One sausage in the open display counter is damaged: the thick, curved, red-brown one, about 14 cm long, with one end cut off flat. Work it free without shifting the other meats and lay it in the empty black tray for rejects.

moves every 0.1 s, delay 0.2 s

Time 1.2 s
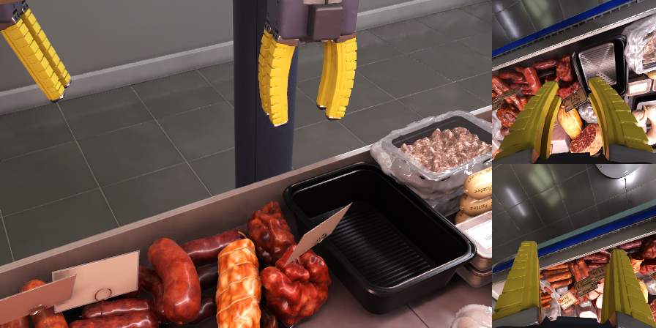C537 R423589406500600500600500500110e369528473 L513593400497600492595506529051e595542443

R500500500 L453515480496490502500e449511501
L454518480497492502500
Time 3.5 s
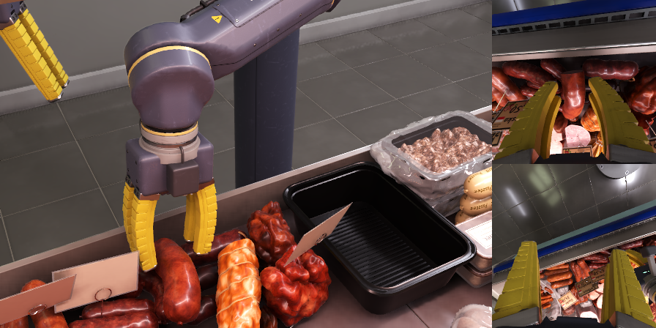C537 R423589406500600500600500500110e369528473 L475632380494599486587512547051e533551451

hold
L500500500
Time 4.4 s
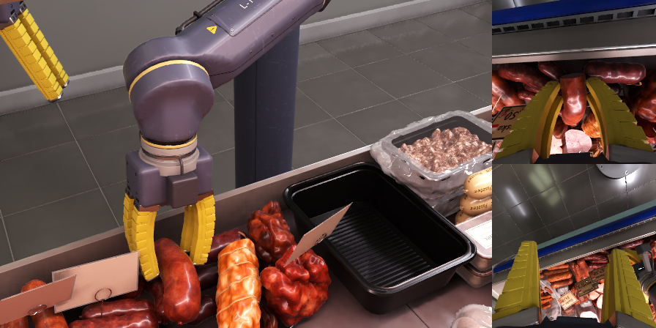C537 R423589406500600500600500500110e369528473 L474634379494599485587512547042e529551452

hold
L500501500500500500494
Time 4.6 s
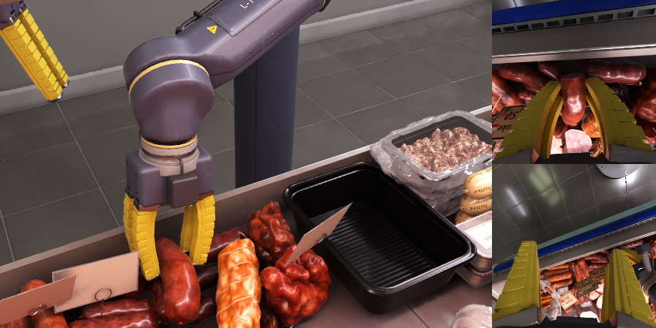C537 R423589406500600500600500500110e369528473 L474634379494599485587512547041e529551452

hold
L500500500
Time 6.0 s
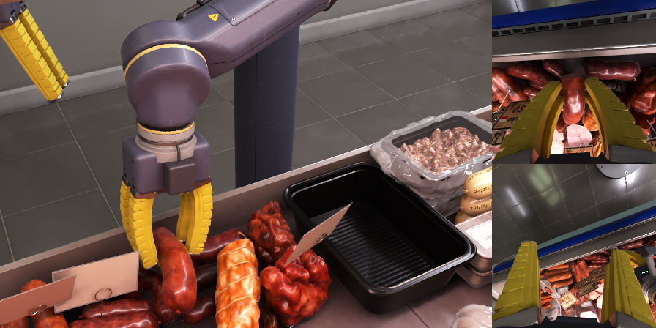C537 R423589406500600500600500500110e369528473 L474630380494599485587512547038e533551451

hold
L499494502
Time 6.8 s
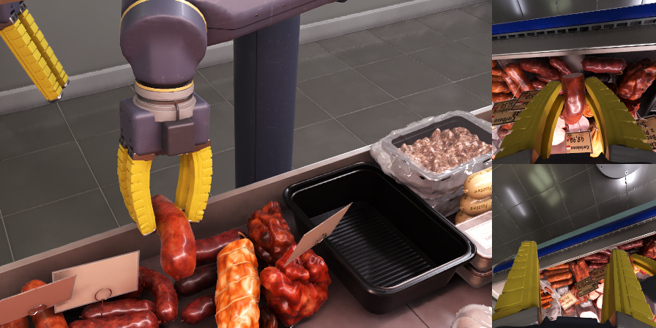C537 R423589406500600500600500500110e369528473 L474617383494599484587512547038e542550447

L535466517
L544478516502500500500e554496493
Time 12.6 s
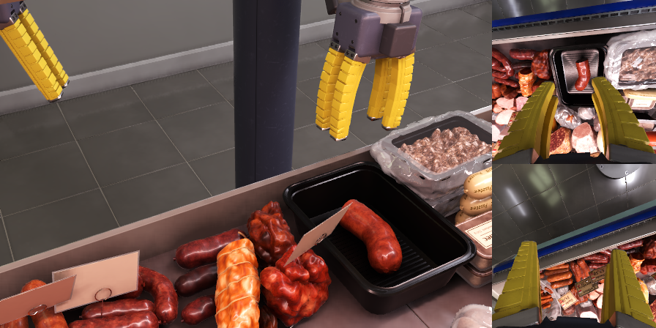C537 R423589406500600500600500500110e369528473 L534600406492599490587512547062e614551454

hold
hold
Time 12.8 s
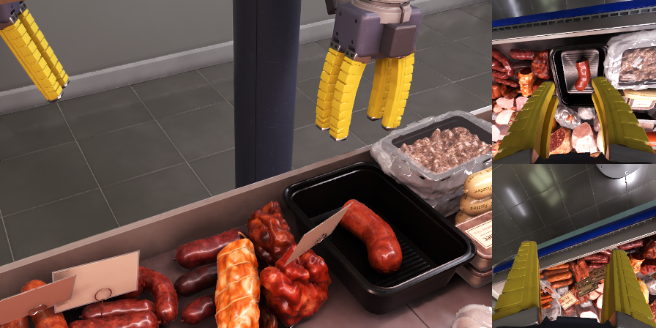C537 R423589406500600500600500500110e369528473 L534600406492599490587512547062e614551454

done
